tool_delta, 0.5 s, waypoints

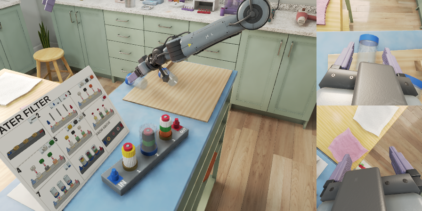R -470 286 1139, -44 88 -20, -42 0 91, 94. L -104 572 1041, -57 69 44, 61 0 79, 71. Base. Camera 638, -1 58 82, 100 1 0

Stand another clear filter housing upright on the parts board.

R500500500 L475499523500500500500 B500500500
